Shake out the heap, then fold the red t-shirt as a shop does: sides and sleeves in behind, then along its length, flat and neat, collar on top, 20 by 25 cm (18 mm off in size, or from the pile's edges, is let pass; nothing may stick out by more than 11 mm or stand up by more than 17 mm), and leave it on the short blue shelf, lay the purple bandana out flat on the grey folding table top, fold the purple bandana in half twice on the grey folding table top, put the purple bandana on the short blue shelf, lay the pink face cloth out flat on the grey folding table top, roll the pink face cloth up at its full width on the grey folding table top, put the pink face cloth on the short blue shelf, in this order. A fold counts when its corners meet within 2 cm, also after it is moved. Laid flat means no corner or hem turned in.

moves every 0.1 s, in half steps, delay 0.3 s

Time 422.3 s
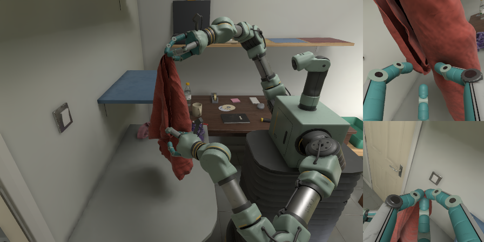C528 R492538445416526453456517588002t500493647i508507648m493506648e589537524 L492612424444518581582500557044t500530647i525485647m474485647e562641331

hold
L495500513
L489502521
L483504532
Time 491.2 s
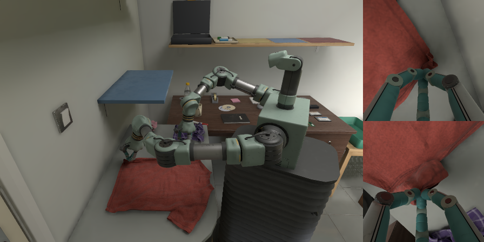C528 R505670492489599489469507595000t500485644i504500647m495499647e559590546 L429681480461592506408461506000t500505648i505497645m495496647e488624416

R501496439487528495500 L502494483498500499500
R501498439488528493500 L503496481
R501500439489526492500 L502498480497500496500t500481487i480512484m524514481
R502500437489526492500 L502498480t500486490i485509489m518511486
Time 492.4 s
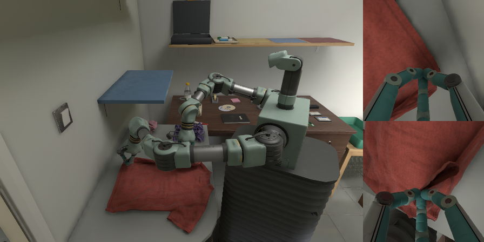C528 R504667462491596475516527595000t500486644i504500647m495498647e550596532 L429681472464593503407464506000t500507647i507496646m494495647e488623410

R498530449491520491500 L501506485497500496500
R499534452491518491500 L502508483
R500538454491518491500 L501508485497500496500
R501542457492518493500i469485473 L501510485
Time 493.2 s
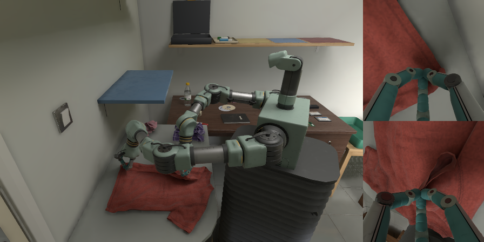C528 R503677442494594466542534584000t500487644i505499647m495498646e545607520 L428684465468595500406468506000t500507647i507495646m494495647e488624407

Lt500494498m505503497
Lt500486492i486507491m516510489
Lt500477486i476514482m526516479
Lt500474482i472516476m530518473
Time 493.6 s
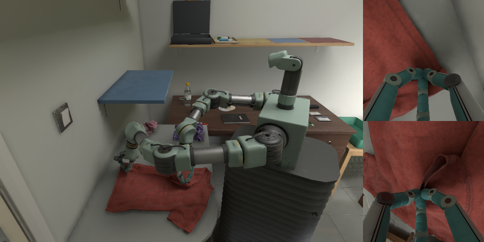C528 R502683437494593463550535580000t500487644i504499647m495498646e544612516 L428685464469595500405469507000t500507647i507495646m494495647e488624406

Li473516477m530518474
Lt500475483
Lt500475483
R503496504 Lt500474483i473517477m530519474
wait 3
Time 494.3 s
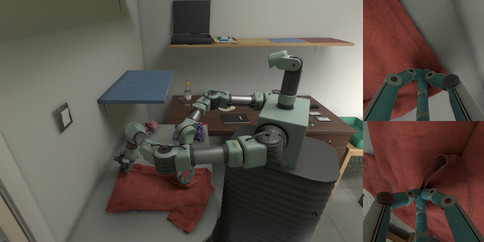C528 R502683437494593463550535579000t500487644i504499647m495498646e544613516 L428685464469595500405469507000t500504646i505496645m495495647e488624406

R503498499 L502496496500496500500
R504500497 L502496492503490499500
R505502496 L502494488504484497500t500479485i475515481m527517477
R503504495 L502494483505480498500t500485490i482511488m520513485
R503504495 L501496482505478498500t500492494i490506494m512508492
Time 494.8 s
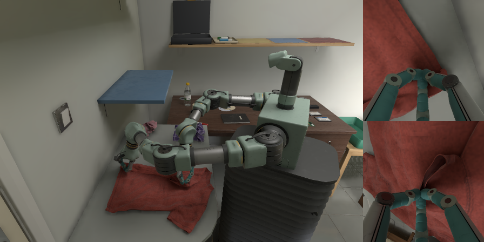C528 R502683437494593463550535579000t500487644i504499647m495498646e544613517 L428685464469595500405469506000t500504647i506496645m495495647e488624406

R503504495 L501496482507476499500t500498498i498501499m504503497
R503502495 L501496482508476498500t500498498
R502502496 L501496482508476498500
R504502497 L501498485506476497500
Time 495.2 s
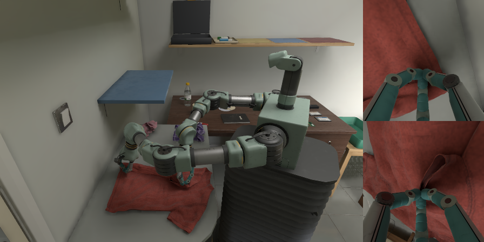C528 R502684436494593463550535579000t500487644i504500647m495498647e544613516 L428685461470595499405470496000t500505647i506496646m495495647e488624405

R503504499 L501500485506476497500
R503504499 L500502487506476497500
R503504499 L500502487506478497500
R504502497 L501502489506480497500
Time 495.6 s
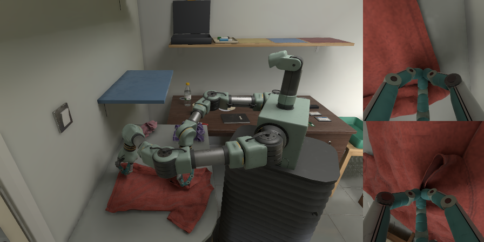C528 R502685436494593463550535579000t500487644i504500647m495498647e543614515 L428685458471596499406472483000t500507647i507495646m494495647e488625403

L502502492505486498500
L503500495503490499500
hold
hold
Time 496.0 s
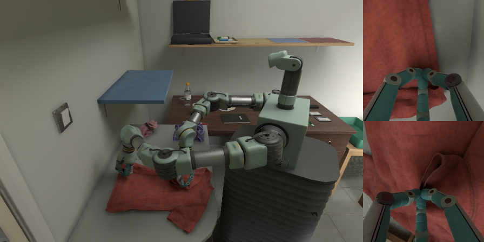C528 R502686435494593463550535579000t500487644i504500647m495498646e543615514 L427686456474597499409475468000t500507647i507495646m494495647e488626402

hold
L504490502500504500500
L503484504497508501500t500502499i502498500m500500499
L502476508497512501500t500512500i510494501m491494500
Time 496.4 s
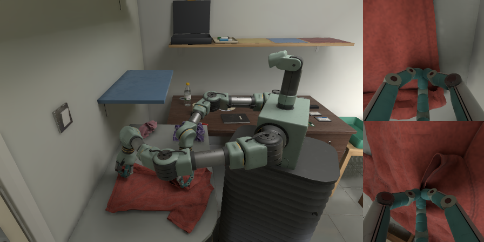C528 R502686435494593463550535579000t500487644i504500647m495498646e543615514 L427687455474597499410476463000t500507647i507495646m494495647e488626402

L502472513496516500500t500515499i514491501m485491500
L502474517496520500500t500516500i513492500m486492500
L502478522495522502500t500509500i508496500
L502486526496522503500i503499500
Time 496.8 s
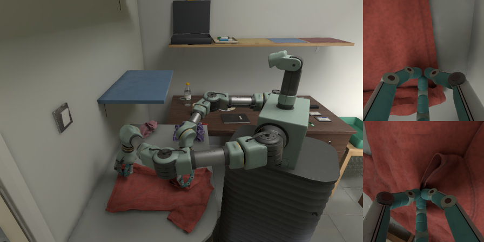C528 R502686435494593463550535579000t500487644i504500647m495498646e543615514 L427685456474597499409476467005t500510646i510494646m492494647e488625402

L500490530496520503500m498500500
L499492531496520503500
L500494534496520503500t500499500m500501500
L500496534496520503500
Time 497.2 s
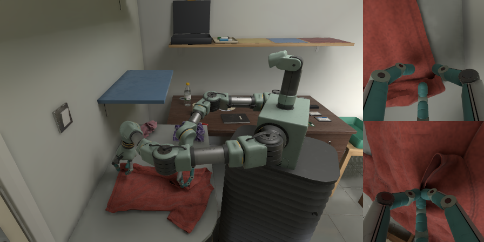C528 R502686435494593463550535579000t500487644i504500647m495498647e543615514 L427682460474596500405474480035t500525646i522487646m479486647e488623405

L501498532496520503500i499501500m501501500
L501504528497516501500
L500512521
L502520513500504500500
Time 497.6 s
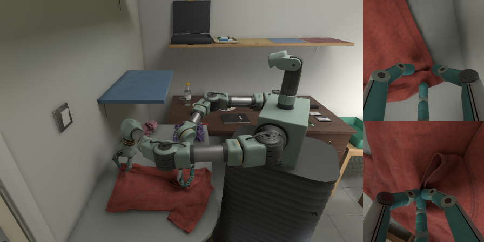C528 R502686435494593463550535579000t500487644i504500647m495498646e543615514 L426681465473596501404473492034t500525646i522487646m478487647e488622409

L503526506
L504522502
L504518502
L504510500
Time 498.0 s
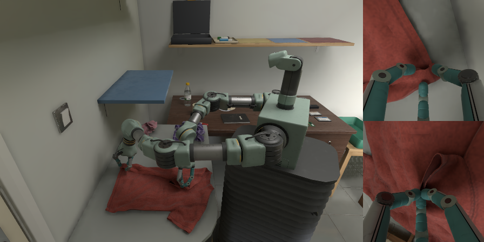C528 R502686435494593463550535579000t500487644i504500647m495498646e543615514 L426683468473596502404473498033t500524646i521488646m479488647e488623413

hold
hold
hold
hold
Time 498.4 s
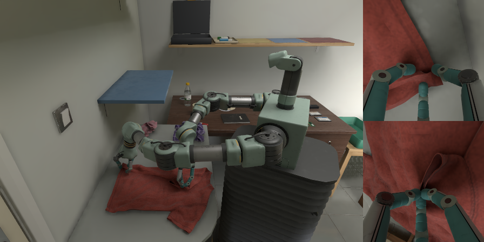C528 R502686435494593463550535579000t500487644i504500647m495498646e543615514 L426687469473596502404473498033t500524646i521488646m479488647e488626414

hold
L504496497t500499500i499501500m501501500
Lt500496500i496503500m504502500
L503498495
L503498495t500496500i496502500m504502500
L504498493t500496500i496502500m504503500
L504498493t500496500i496502500m504503500
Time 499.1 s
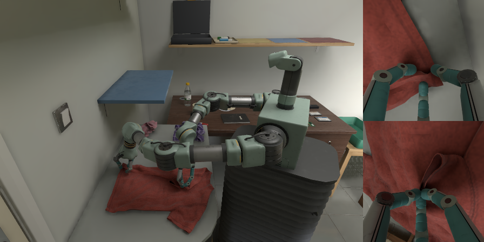C528 R502686435494593463550535579000t500487644i504500647m495498646e543615514 L426688468473596502404473498028t500522646i519489647m481489647e488626413

L504498493t500496500i496502500m504503500
L504498493t500496500i496503500m505503500
L506498494t500496500i496503500m505502500
L506498494t500496501i495503500m505503500
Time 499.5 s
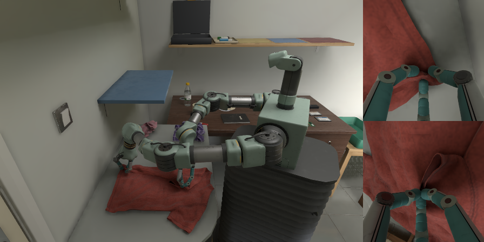C528 R502686435494593463550535579000t500487644i504500647m495498646e543615514 L426688467473596502404473498018t500517646i514492647m485492647e488626412

Lt500496500i495502499m506503499
Lt500495500i495503500m506503499
Lt500494500i494503500m507503499
Lt500494500i494503499m507503499
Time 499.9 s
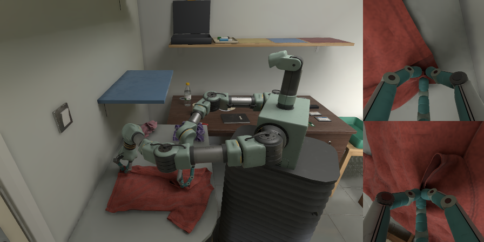C528 R502686435494593463550535579000t500487644i504500647m495498646e543615514 L426688466473596502404473498009t500513647i510495647m489494648e488626411

Lt500493499i492504498m503501498
R502498501501500498500 Lt500488494i484509491m516509491
Lt500479487i473516480m528515480
Lt500472481i466520470m536520470
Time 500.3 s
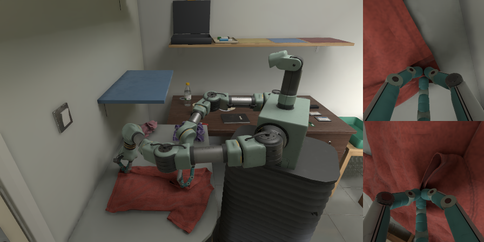C528 R502686435494593463550535579000t500487644i504500647m495498646e543615514 L426688466473596502404473498005t500510648i509495649m490495649e488626411

hold
Lt500474482
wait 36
L501492498
L501486498
L500480496
L501478494
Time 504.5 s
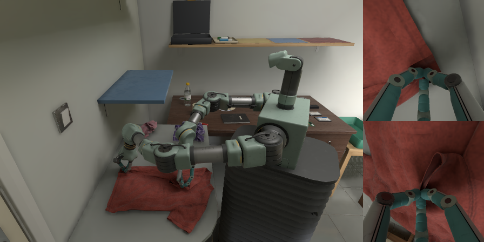C528 R502686435495593463550534579000t500487644i504500647m495498646e543615514 L426688466473596502404473498001t500507647i506497648m490495649e488626411

L501482489
L500488487
L502494483
L501496482
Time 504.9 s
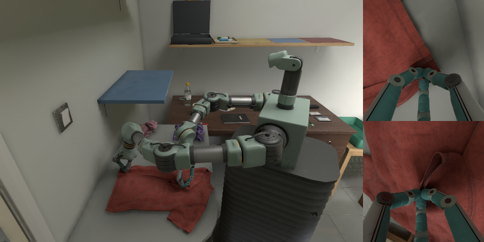C528 R502686435495593463550534579000t500487644i504500647m495498646e543615514 L426686466473596502404473498001t500507647i506497648m490495649e488625410

L502500483
L502502483
hold
L504498493
